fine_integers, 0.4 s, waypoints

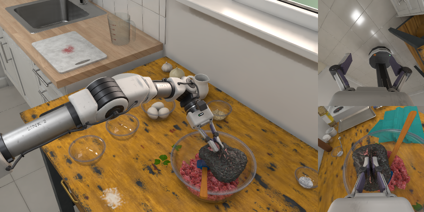R 380 -860 137, -67 -55 -49, -52 83 -22, 5. L 680 247 167, 0 0 -100, 0 -100 0, 96. Camera -346 -763 855, 78 9 -62, 12 -99 0
38034,-85958,13716,4574,-20912,5712,530,68015,24679,16689,-31407,10,-17,9600

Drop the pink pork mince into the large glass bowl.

38063,-85767,10809,4576,-20920,5732,437,67982,24727,16697,-31422,10,-36,9600
